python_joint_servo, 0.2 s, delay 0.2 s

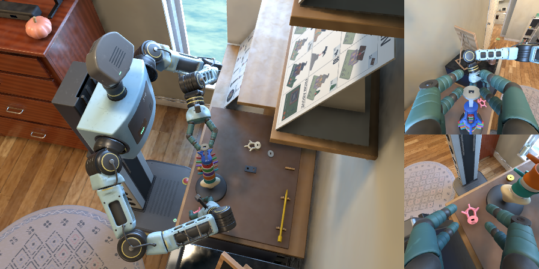R joints 46 53 -54 95 98 -105 -21, 369 -225 897, -51 30 -81, 50 87 0, 49, tips 19 -33 131, 19 32 131, -19 32 131, -19 -33 131. L joints 50 24 -45 139 51 -72 114, 370 -84 1169, 38 -84 -39, -91 -42 0, 26, tips 19 21 131, 19 -21 131, -19 -23 131, -19 23 131. Torso joints 714. Base. Camera 589 -631 2257, -19 47 -87, 97 24 -8
right.servo_j([0.795, 0.917, -0.939, 1.664, 1.713, -1.836, -0.367])
right.gripper.move(0.049)
right.move_thumb(0.019, -0.033, 0.131)
right.move_index(0.019, 0.032, 0.131)
right.move_middle(-0.019, 0.032, 0.131)
right.move_ring(-0.019, -0.033, 0.131)
left.servo_j([0.871, 0.417, -0.777, 2.426, 0.887, -1.254, 1.984])
left.gripper.move(0.026)
left.move_thumb(0.019, 0.021, 0.131)
left.move_index(0.019, -0.021, 0.131)
left.move_middle(-0.019, -0.023, 0.131)
left.move_ring(-0.019, 0.023, 0.131)
torso.move(0.714)
base.move(0.000, 0.000, 0.000)

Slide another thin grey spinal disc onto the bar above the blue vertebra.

right.move_index(0.019, 0.033, 0.131)
right.move_ring(-0.019, -0.032, 0.131)
left.servo_j([0.871, 0.416, -0.777, 2.425, 0.887, -1.254, 1.984])
left.move_middle(-0.019, -0.002, 0.123)
left.move_ring(-0.019, 0.002, 0.123)
